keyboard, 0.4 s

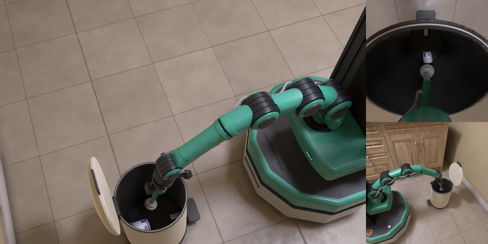R -106 1554 525, -25 96 -11, 40 0 -91, 40. Camera 1823, 0 88 48, 100 0 0

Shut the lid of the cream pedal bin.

> d2 r2 w1
